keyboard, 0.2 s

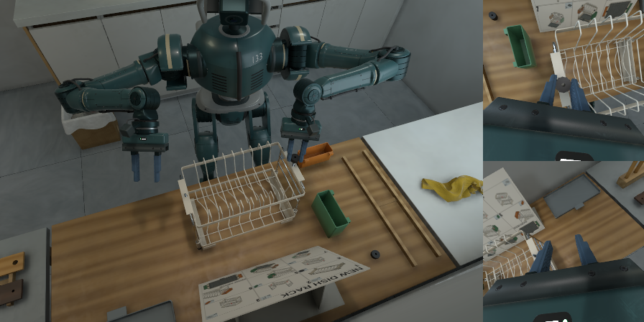R -239 692 422, -1 70 -71, -100 0 2, 44. L 187 741 531, -5 91 -42, -100 -1 9, 26. Base. Camera 1000, 2 82 57, 100 -3 0

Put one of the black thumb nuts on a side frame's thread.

L> a1 f1 s4 x26
